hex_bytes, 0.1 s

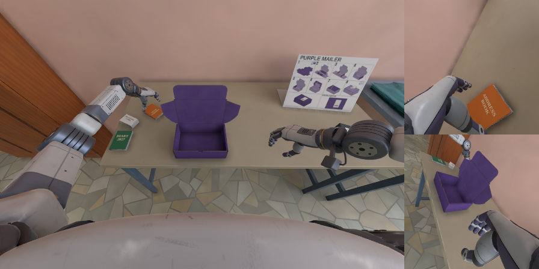R 290 445 255, -6 100 6, -64 -9 76, 43, tips 15 18 124, 21 76 125, 4 76 126, -12 77 121, -27 78 109. L -306 555 622, -13 99 9, -58 0 -82, 96, tips 15 12 123, 21 -104 125, 4 -106 125, -13 -107 121, -29 -105 102. Base. Head 0 54. Camera 1401, 0 81 58, 100 0 0

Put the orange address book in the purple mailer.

8008008008008008008D680080080080080080080080080080080080080080080081080087D800800800000800800800800800800800800800800800800800800800800800800800800
